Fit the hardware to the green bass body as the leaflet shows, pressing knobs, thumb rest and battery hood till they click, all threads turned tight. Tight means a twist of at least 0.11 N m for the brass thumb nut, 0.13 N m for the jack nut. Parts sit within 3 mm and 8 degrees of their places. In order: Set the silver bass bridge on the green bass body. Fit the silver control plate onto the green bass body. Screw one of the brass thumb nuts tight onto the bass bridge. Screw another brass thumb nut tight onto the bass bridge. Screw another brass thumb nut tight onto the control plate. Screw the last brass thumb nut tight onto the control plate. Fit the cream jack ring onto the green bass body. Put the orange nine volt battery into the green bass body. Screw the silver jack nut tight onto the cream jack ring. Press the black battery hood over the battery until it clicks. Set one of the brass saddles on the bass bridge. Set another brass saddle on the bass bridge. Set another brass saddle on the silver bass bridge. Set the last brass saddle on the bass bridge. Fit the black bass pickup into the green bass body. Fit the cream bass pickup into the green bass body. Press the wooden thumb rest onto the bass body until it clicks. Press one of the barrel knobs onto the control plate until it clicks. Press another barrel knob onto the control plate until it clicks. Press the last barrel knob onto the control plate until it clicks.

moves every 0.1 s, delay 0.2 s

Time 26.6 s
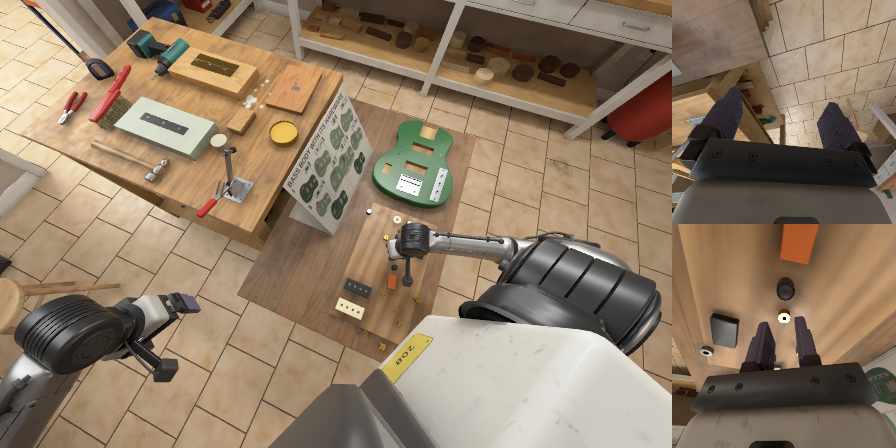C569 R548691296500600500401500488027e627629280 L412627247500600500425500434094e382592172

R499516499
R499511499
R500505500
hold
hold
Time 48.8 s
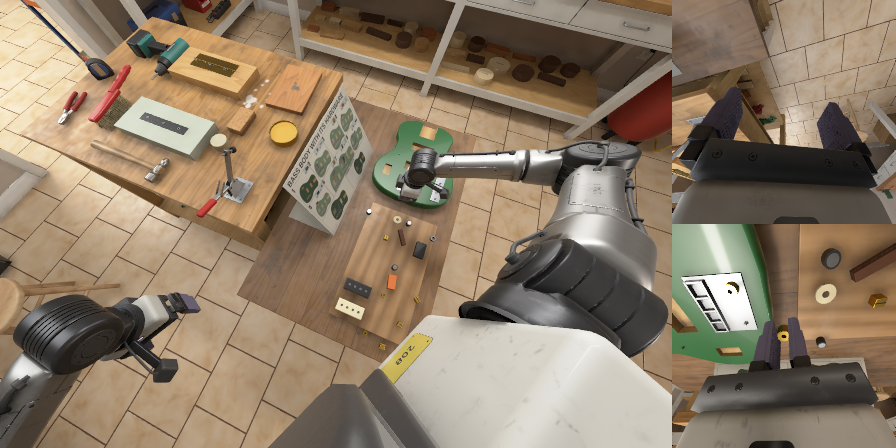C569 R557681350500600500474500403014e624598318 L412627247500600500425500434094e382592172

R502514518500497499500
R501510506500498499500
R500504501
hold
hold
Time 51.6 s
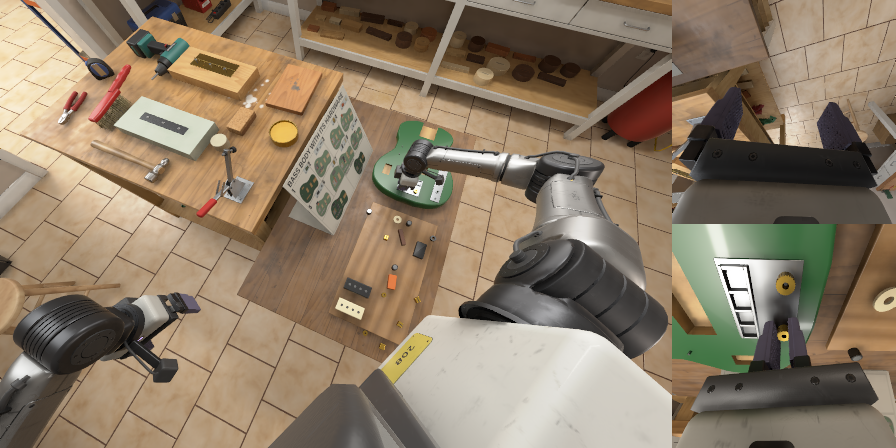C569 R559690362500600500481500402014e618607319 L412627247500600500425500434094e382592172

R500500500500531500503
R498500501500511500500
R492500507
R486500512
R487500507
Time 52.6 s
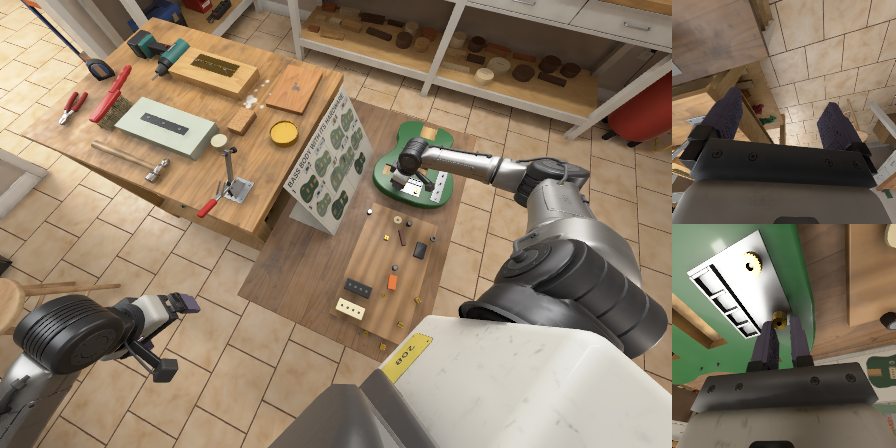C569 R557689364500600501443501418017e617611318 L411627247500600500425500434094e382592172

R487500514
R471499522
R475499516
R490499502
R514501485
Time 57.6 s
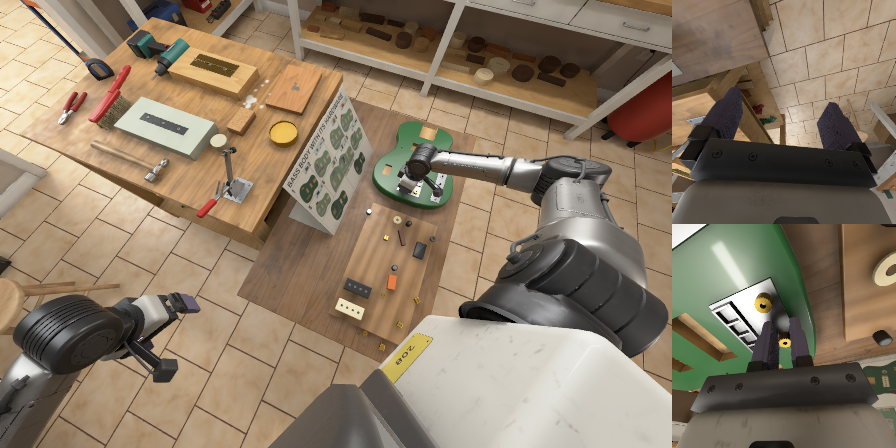C569 R563690359500600500444500417017e621607316 L412627247500600500425500434094e381592172

R475499516
R490499502
R514501486
R529500479
R525501484
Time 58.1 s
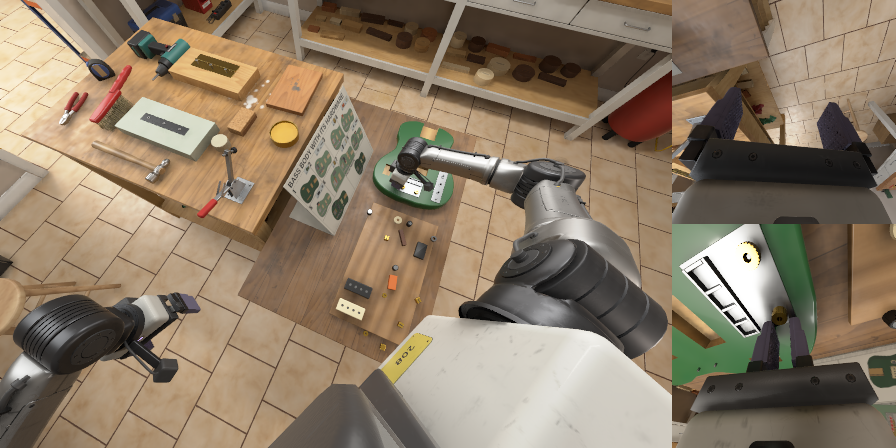C569 R555690365500600500444500417017e615613318 L411627247500600500425500434094e382592172

R510501498
R493500508
R484499510
R487499508
hold
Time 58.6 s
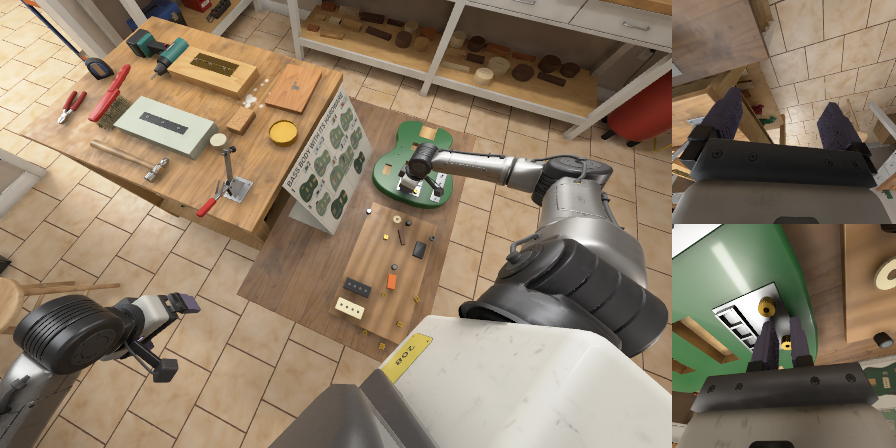C570 R562691361500600500444500417017e620608317 L412627247500600500425500434094e382592172

hold
R501500499500500500483
hold
hold
hold
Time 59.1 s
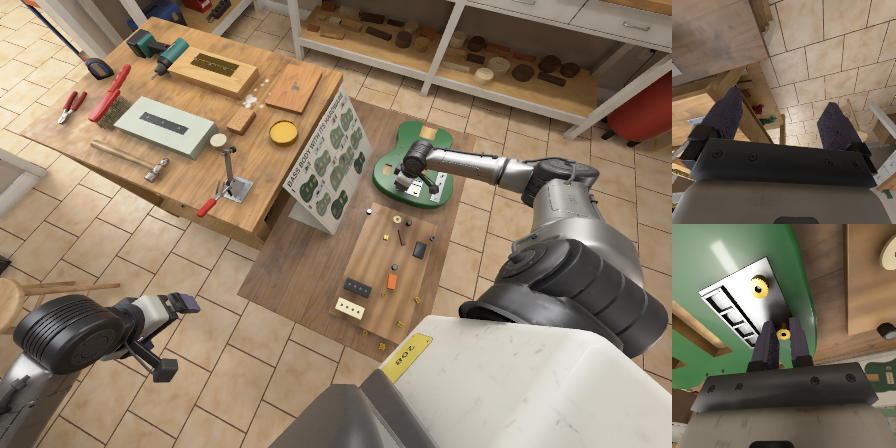C569 R559690362500600500443500418017e618610317 L412627247500600500425500434094e382592172

hold
hold
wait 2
R500500500500523500500
R500500500500545500500
R500500500500553500500
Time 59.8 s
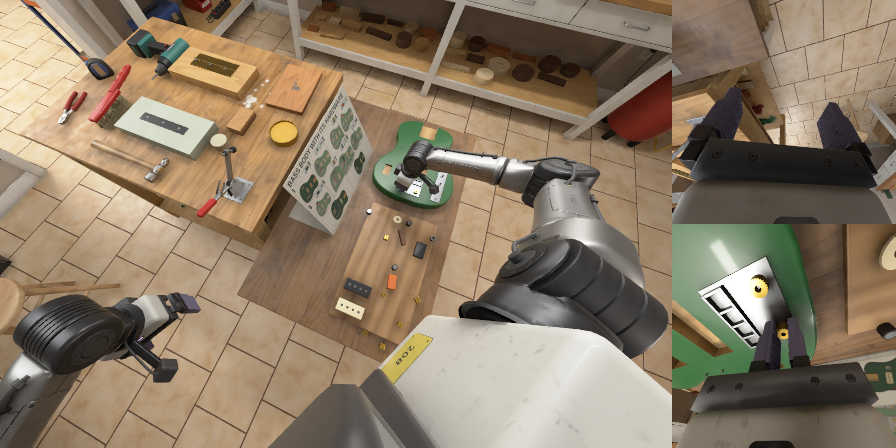C569 R559690362500600500441500419013e618610317 L411627247500600500425500434094e382592172

R500500500500551500500
R499500500500533500500
hold
hold
hold
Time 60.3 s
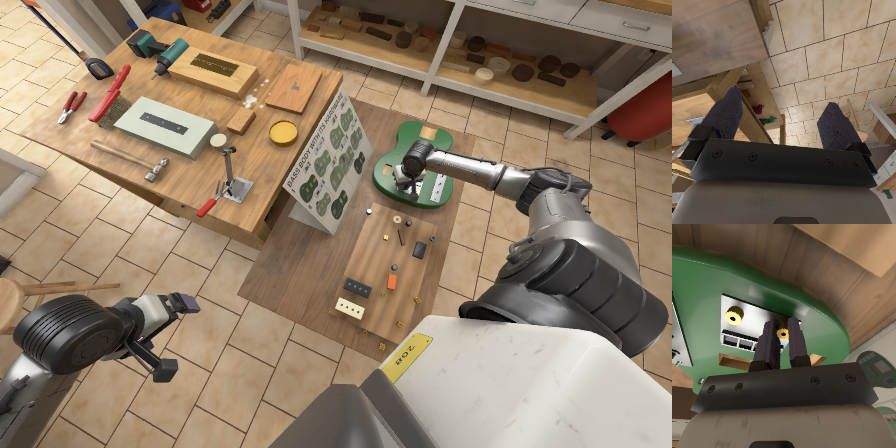C569 R559690363500600500401500483014e618615314 L412627247500600500425500434094e382592172

R499500499500500500510
R499500499500500500508
hold
hold
hold
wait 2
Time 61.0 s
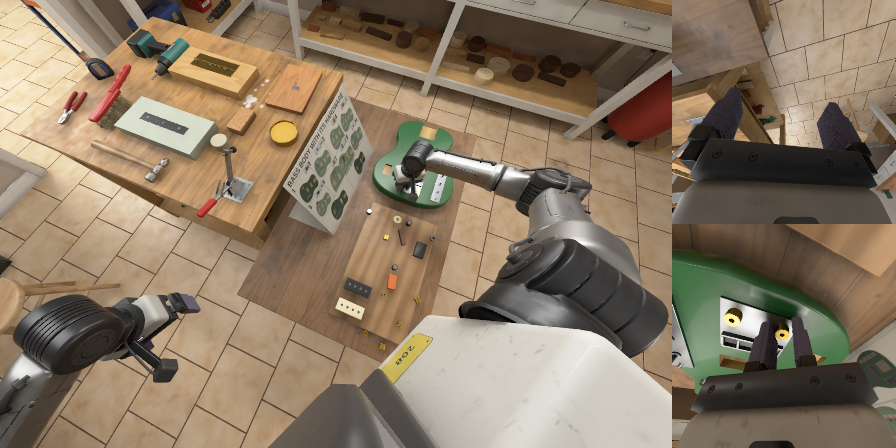C569 R559690362500600500401500484022e618615314 L411627247500600500425500434094e382592172

hold
R499492498
R498484493500499500500
R495482479500492500500
R492486464500484500505
R490492454499477500500
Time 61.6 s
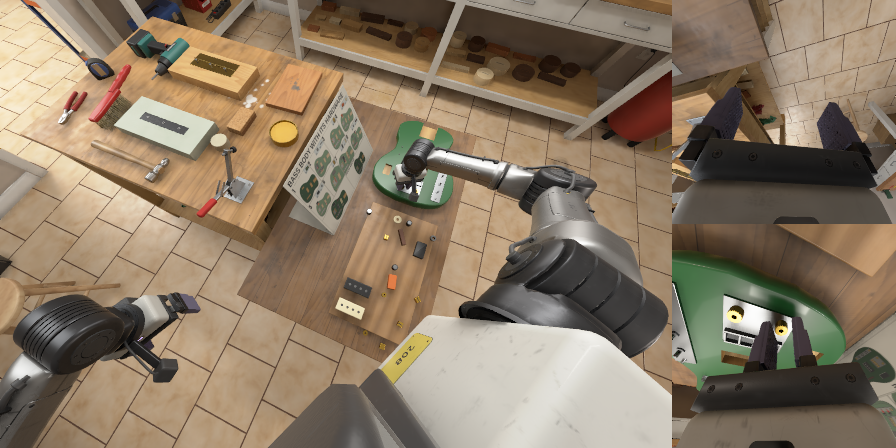C569 R559687361500600501401500483022e619613314 L411627247500600500425500434094e382592172

R489497452499473500500
R489499454500470500500
R489500455500468500500
R490501456499468500500
R490501457499467500500
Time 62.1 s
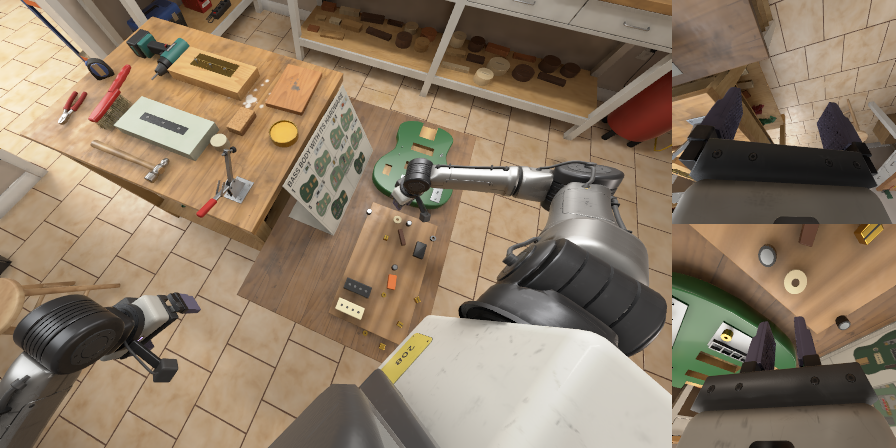C569 R553683338500600501418501443027e625606313 L411627247500600500425500434094e382592172

R490501458500466500500
R490501458500466500500
R490501459499466500500
R490501458499466500500
R490501458500466500500
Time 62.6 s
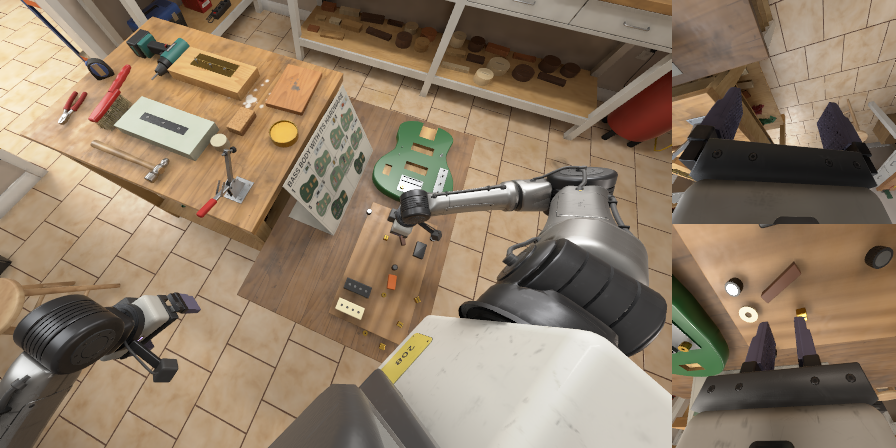C569 R548683315500600501467501406027e625609311 L412627247500600500425500434094e382592172

R490501458500466500500
R490501457500467500500
R490501456500467500500
R489502455499469500500
R489503454499471500500
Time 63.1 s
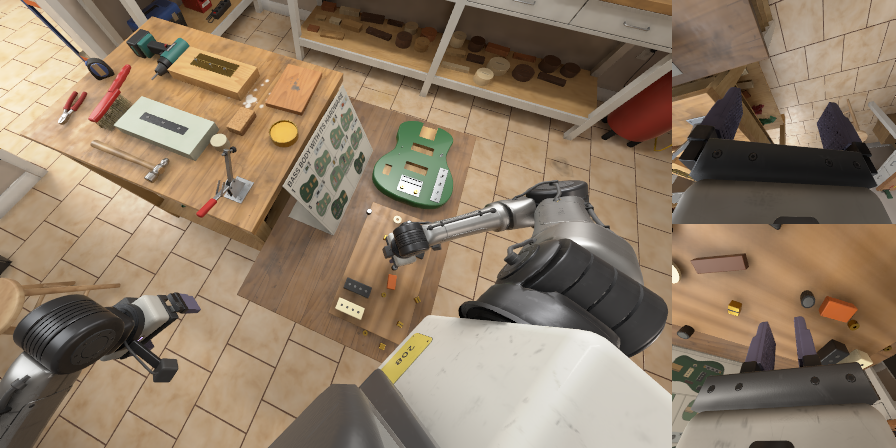C569 R543684292500600501530501405027e621618308 L411627247500600500425500434094e382592172

R489506454500474500500
R490509459500478500500
R493512471500485500500
R497513484500491500500
R500509494
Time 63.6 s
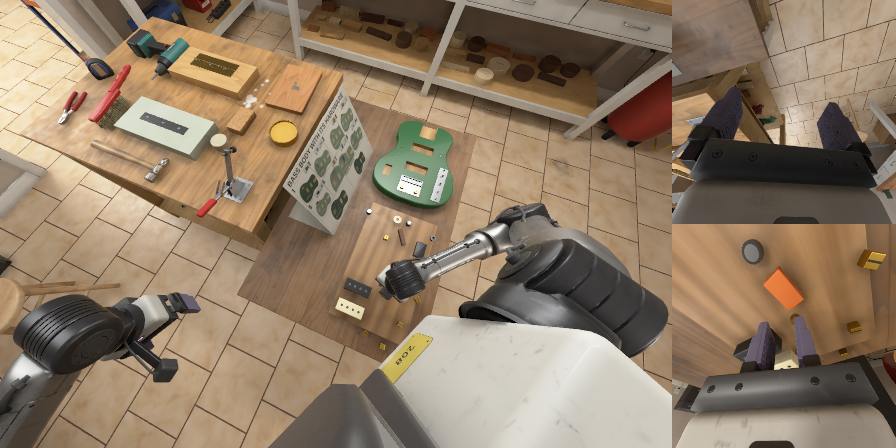C569 R537686268500600500574500433027e612633300 L411627247500600500425500434094e382592172

R500503499
hold
hold
hold
R501504500
R501508500
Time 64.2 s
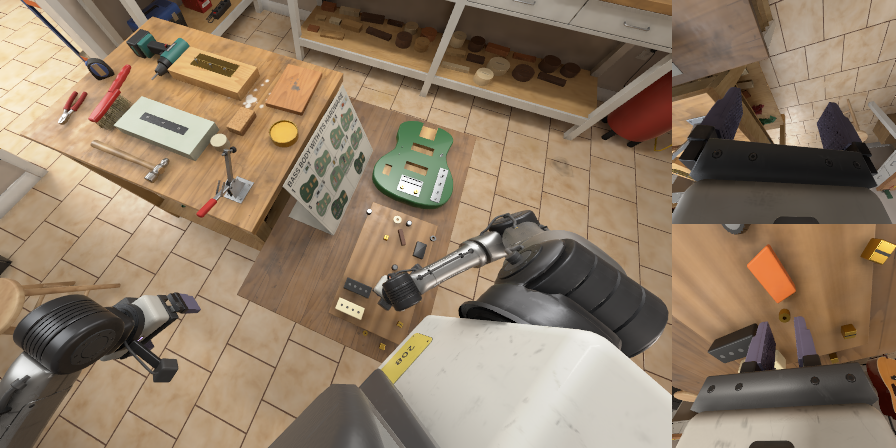C569 R536690264500600500579500439027e610636297 L411627247500600500425500434094e382592172

R500514500
R500518500499499500500
R500516500
R500510500500500500500
R500505500
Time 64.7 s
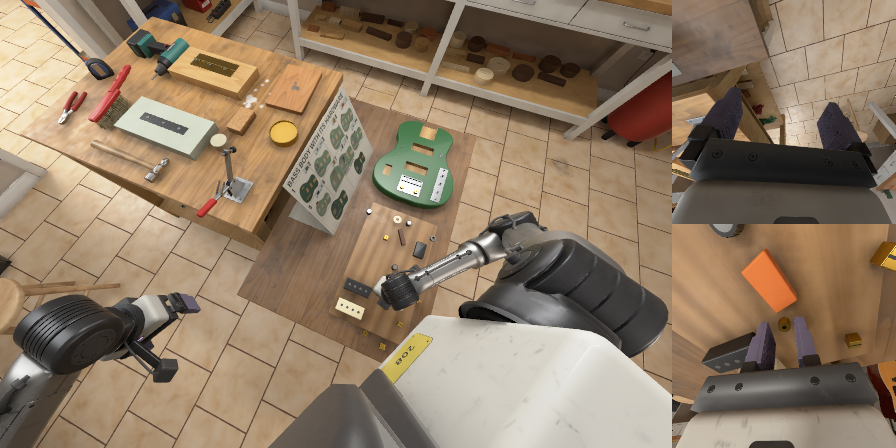C569 R537696264500600500579500439027e610636297 L411627247500600500425500434094e382592172

hold
hold
R500500500500500500473
hold
hold
hold
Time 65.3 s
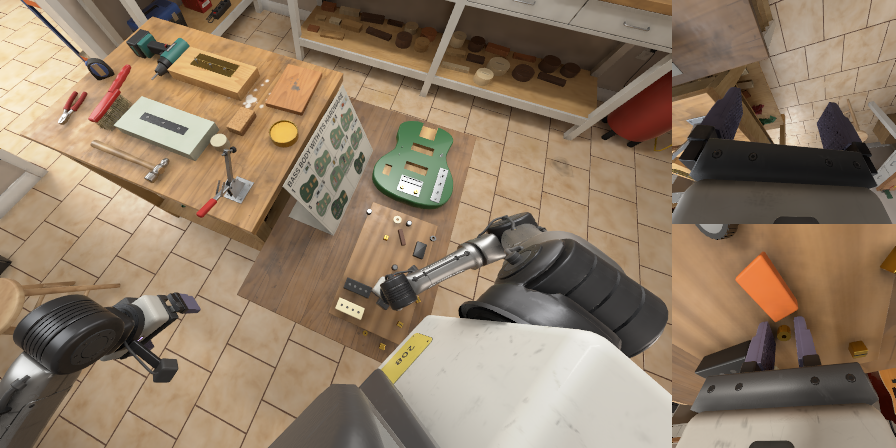C569 R537698264500600500579500439027e610636296 L411627247500600500425500434094e382592172

hold
hold
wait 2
R500490500
R501480502
R506471511500501500500
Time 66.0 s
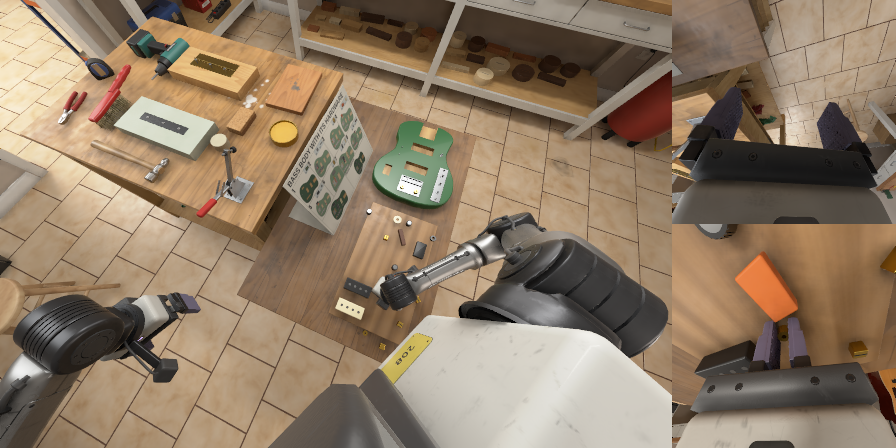C569 R537699264500600500579500439014e610636296 L411627247500600500425500434094e382592172

R512467522500502500500
R521474536500504499500
R527485547500506499500
R529493552500507500500
R530497552500508500500
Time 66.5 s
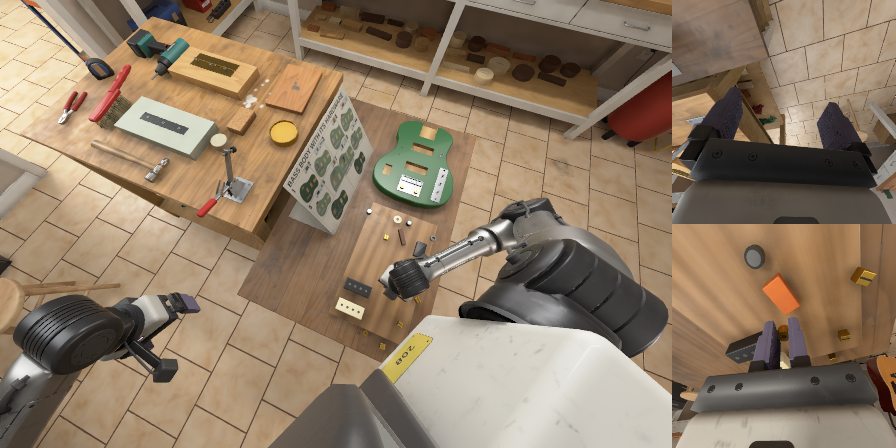C569 R542685272500600500577500437014e616626304 L411627247500600500425500434094e382592172

R530499552500509500500
R529498551500509500500
R529498551500510500500
R529498551501510500500
R530498551501510500500
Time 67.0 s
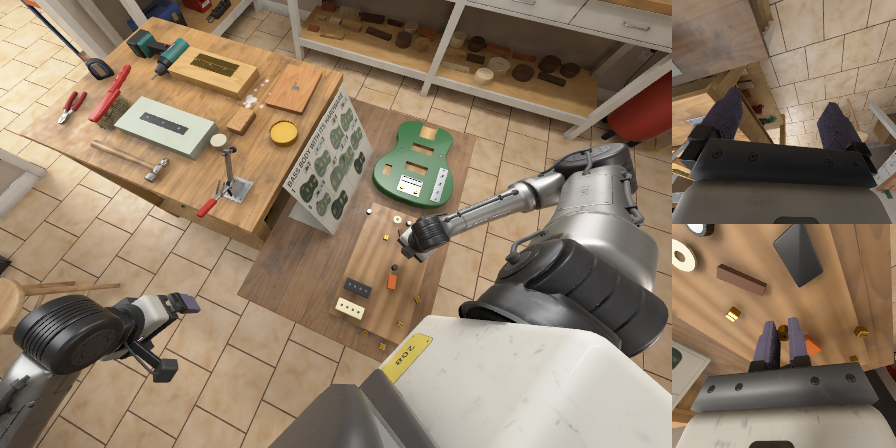C569 R557682300500600499567499425014e626596318 L412627247500600500425500434094e382592172

R529498551500511500500
R529498551500511500500
R529498551500511500500
R529498551500511500500
R529498551500510500500
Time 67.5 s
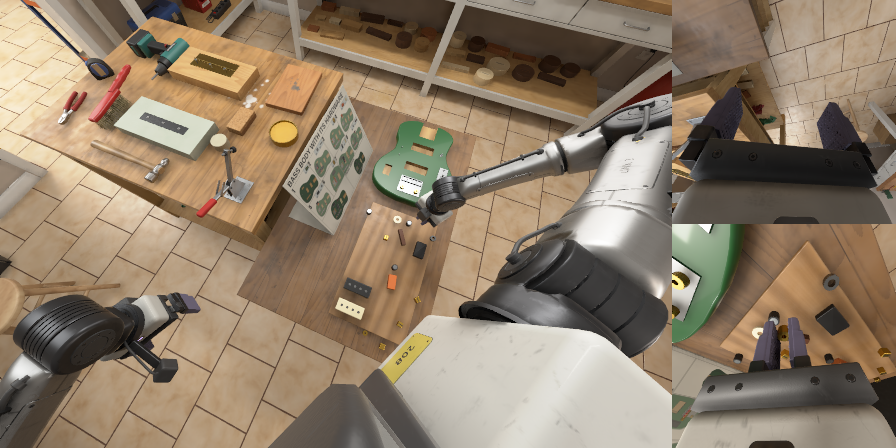C569 R573681328500600500550500413014e628575322 L411627247500600500425500434094e382592172

R530498551500510500500
R530498551500510500500
R529499551501509499500
R529500551501508499500
R527503548500507500500
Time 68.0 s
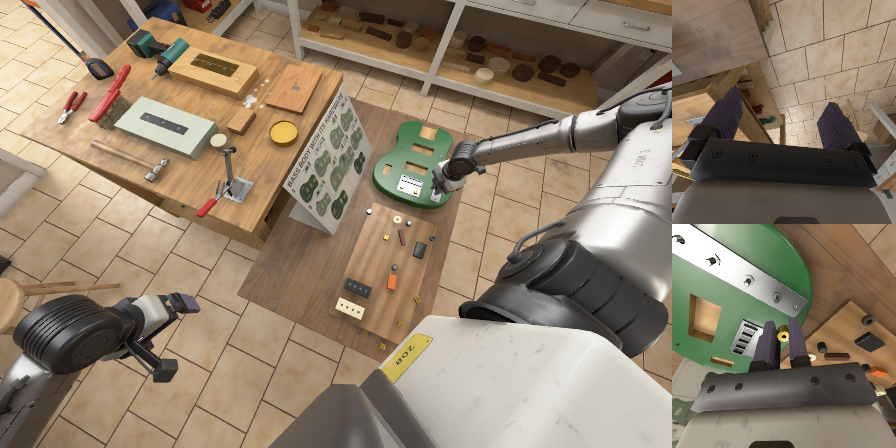C569 R589680356500600499532499405014e627570323 L412627247500600500425500434094e382592172

R525507542500505500500
R517512529500503500500
R509514515500502499500
R503510505
R500504501
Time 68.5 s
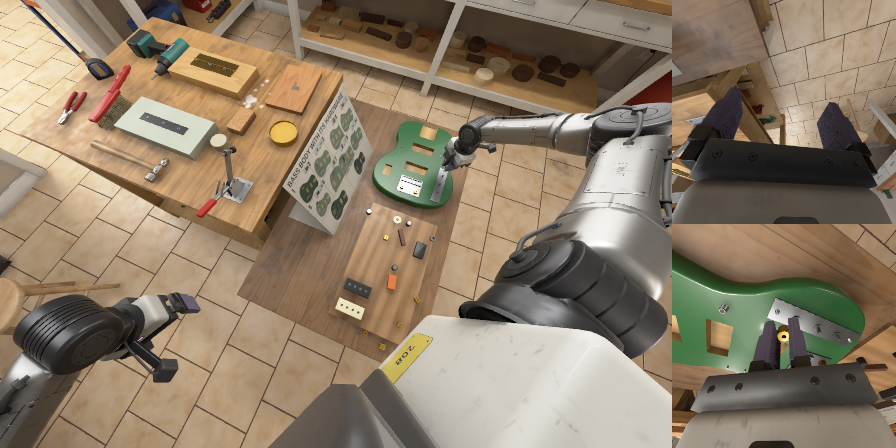C569 R603683380499600499522500402014e625583323 L412627247500600500425500434094e382592172

hold
hold
hold
hold
hold
hold
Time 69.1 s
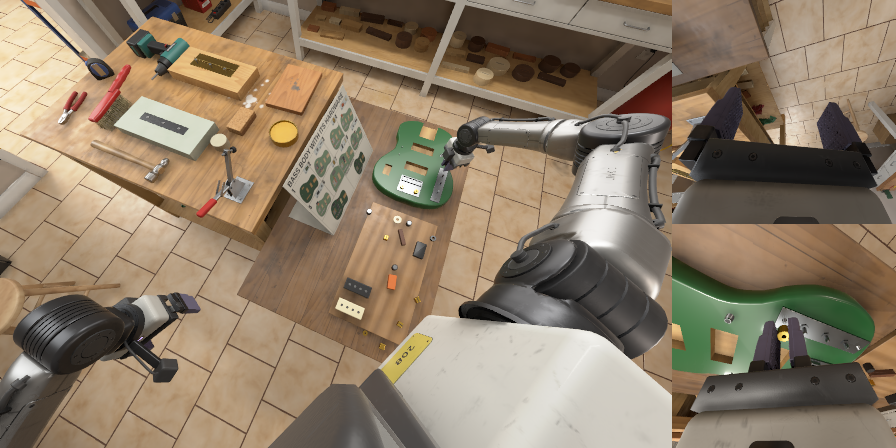C569 R603685381500600500521500402014e625586323 L411627247500600500425500434094e382592172

R500502499
R500505499
R500506500
R499505500
R499504500
R500504500
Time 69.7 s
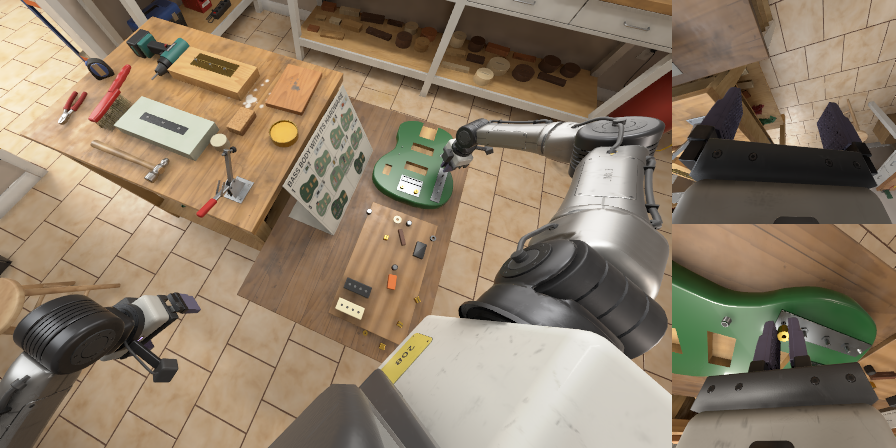C569 R603687381500600500521500402014e624588323 L411627247500600500425500434094e382592172

R500504500
R500504500
R500504500
R500505500
R500500500
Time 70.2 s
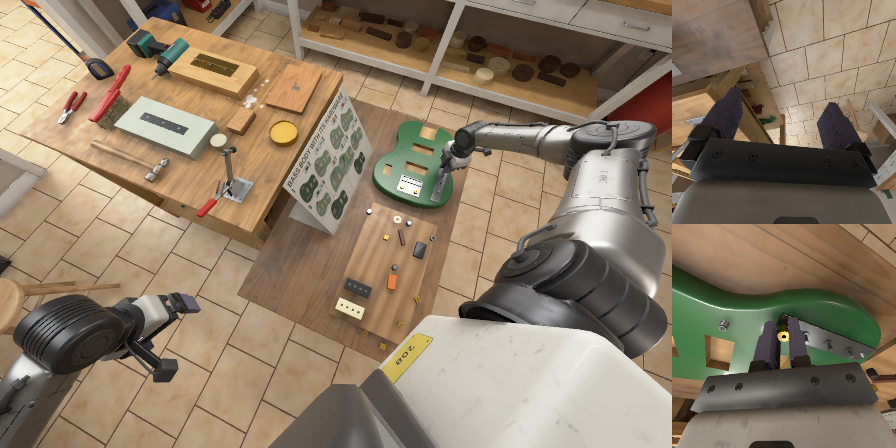C569 R603689381500600500521500402014e624590323 L412627247500600500425500434094e382592172

hold
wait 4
R500500500500504500500
R500500500500523500500
R500500500500539500510
R500500500500530500503
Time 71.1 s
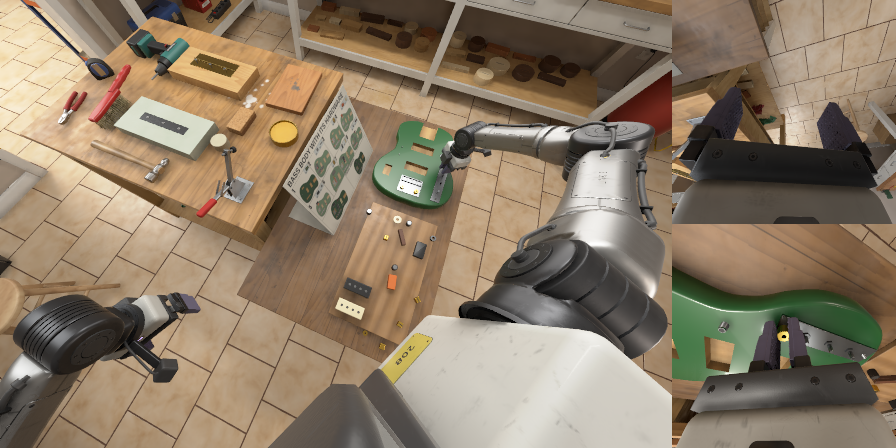C569 R603690381500600500519500402014e623590323 L412627247500600500425500434094e382592172

R498500500
R490500503
R483500505501500501500
R486500501
R497500496
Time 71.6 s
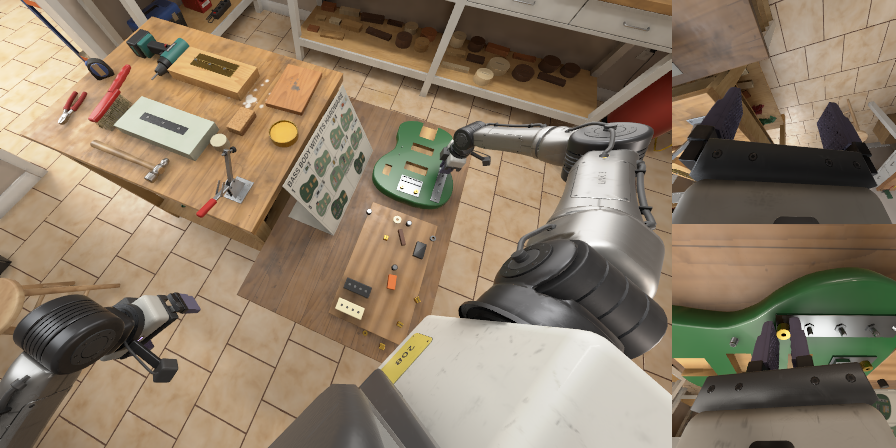C569 R602690381500600500480500402017e623591323 L412627247500600500425500434094e382592172

R518500492
R534501491
R529501494499500499500
R510501501
R483500507
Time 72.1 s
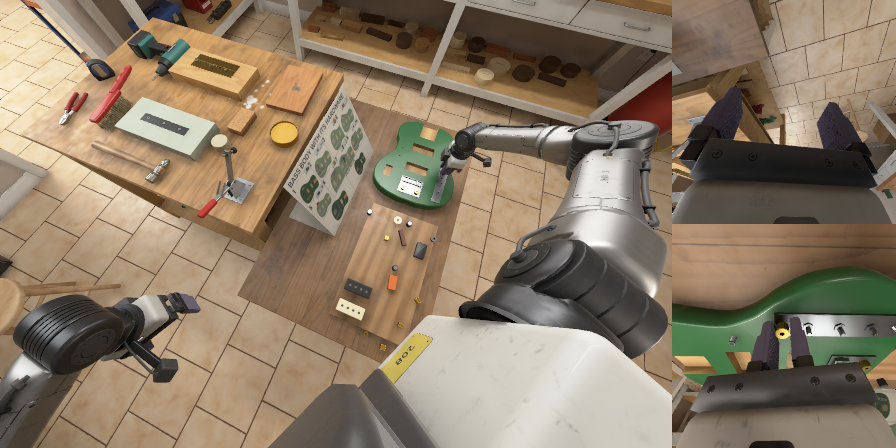C569 R605690380499600501480501402017e625589322 L411627247500600500425500434094e382592172

R466500509
R472500503
R491500497
R519500492
R535500491
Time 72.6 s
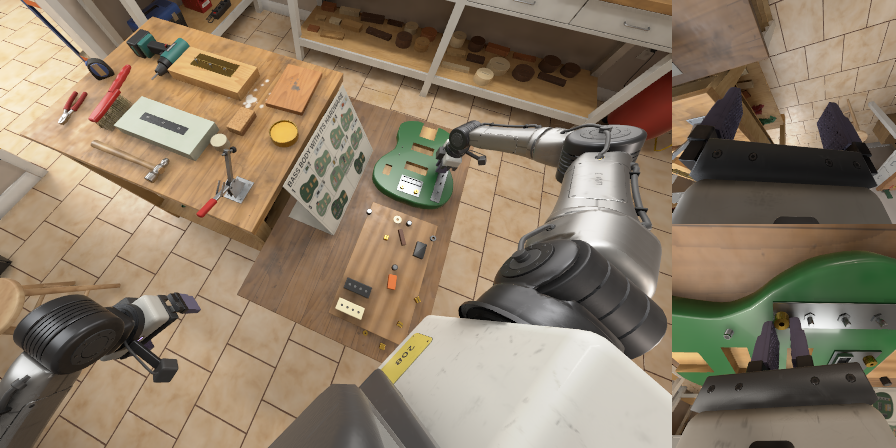C569 R598690382500600500480500402017e622592323 L411627247500600500425500434094e382592172

R530500495
R510501502
R483501507
R466500509
R472499504
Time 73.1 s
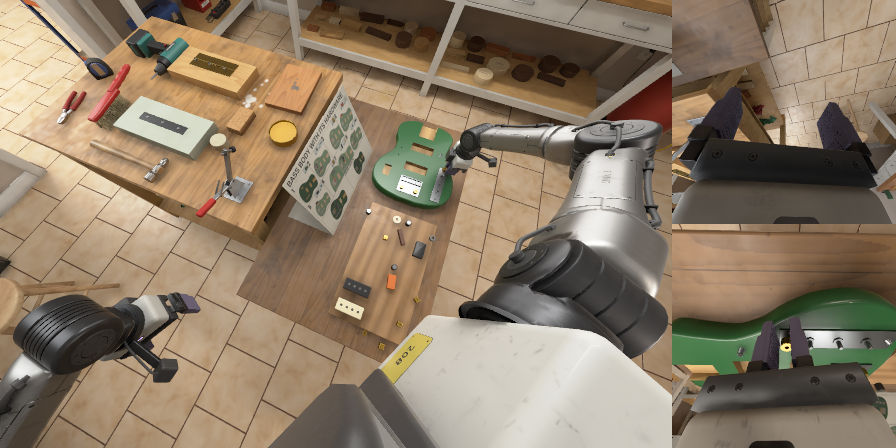C569 R608690380500600500480500402017e624589322 L412627247500600500425500434094e381592172

R490499498
R518500492
R534501491
R529501495
R510500502
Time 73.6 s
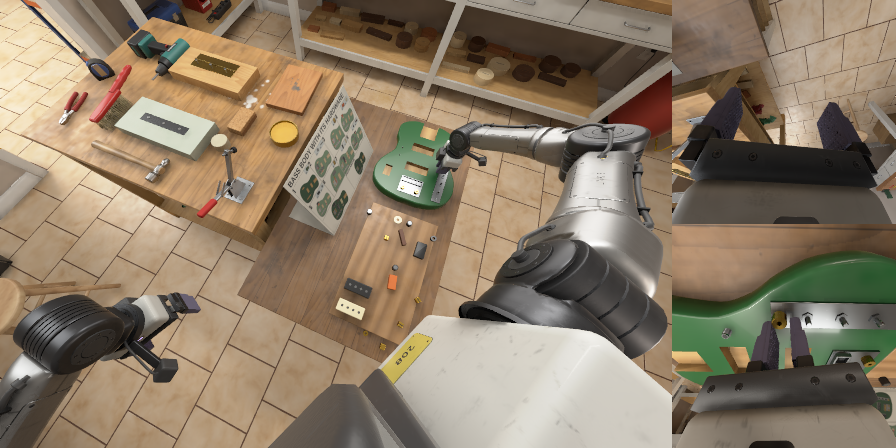C569 R601690381499600501480500402017e624591322 L411627247500600500425500434094e382592172

R483500508
R466500509
R471500505
R490500498
R517500492
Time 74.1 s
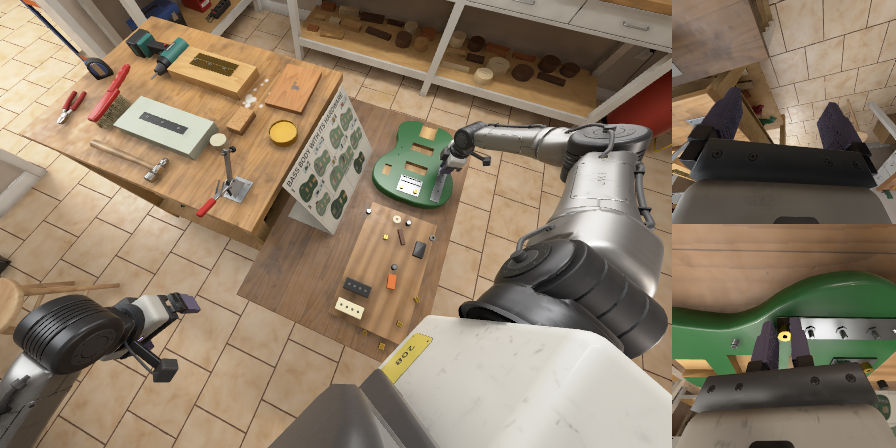C570 R601690382500600500480500402017e623592323 L412627247500600500425500434094e381592172

R535500491
R529500495
R509501503
R482500508
R466500509
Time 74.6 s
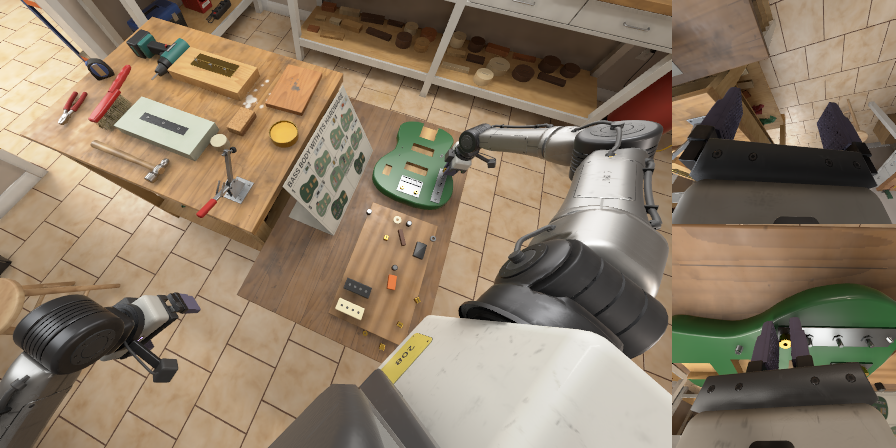C569 R608690380500600500480500402017e625589322 L412627247500600500425500434094e381592172

R472499505
R490500498
R517500492
R534500491
R528501496
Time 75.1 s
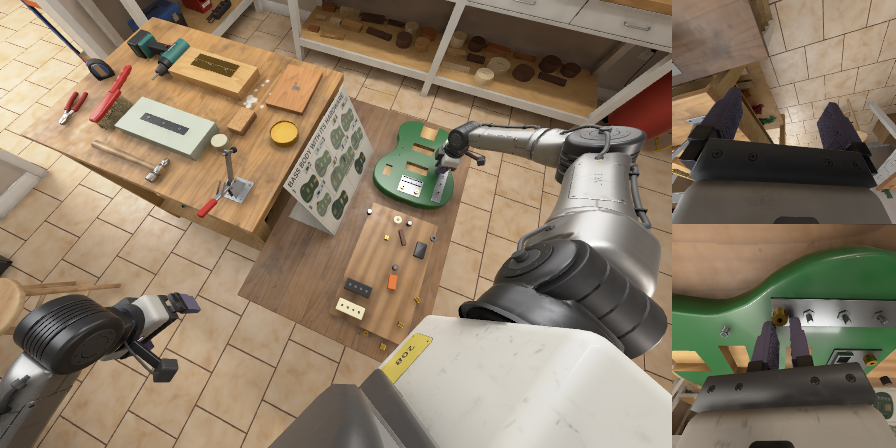C569 R598690381500600500480500402017e623592323 L411627247500600500425500434094e382592172

R510501502
R482500508
R466500509
R472499505
R490499498
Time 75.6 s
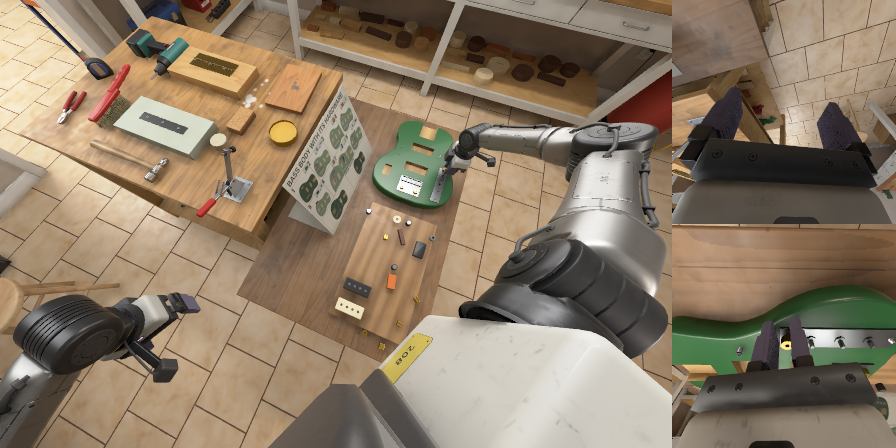C570 R605690381500600500480500402017e624591322 L412627247500600500425500434094e381592172

R517500493
R534501491
R528500496
R510500502
R482501508
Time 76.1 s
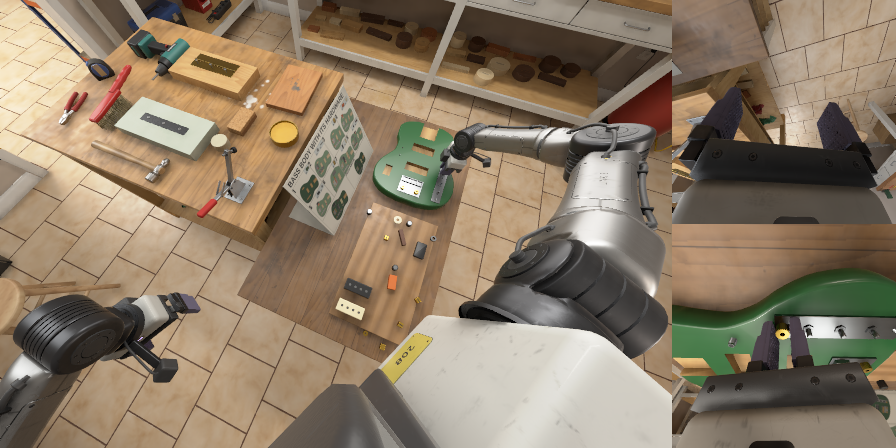C569 R605690380500600501480500402017e625590322 L411627247500600500425500434094e382592172

R465500509e490512505
R471499505e493506505
R490499498
R518501492
R534501491
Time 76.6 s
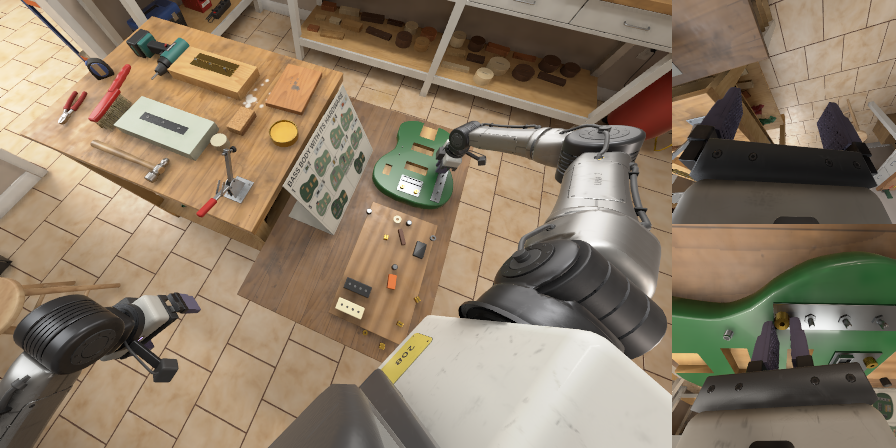C569 R598690382500600500480500402017e622592323 L411627247500600500425500434094e382592172

R529500496
R510500502
R482500508
R465500509
R471500505
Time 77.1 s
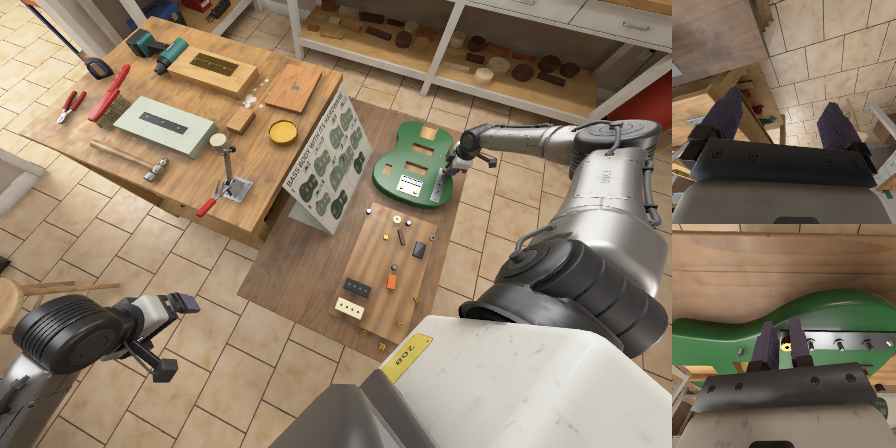C569 R608690380500600500480500402017e624589322 L412627247500600500425500434094e381592172

R490500498
R517500492
R534500491
R529500496
R512501502
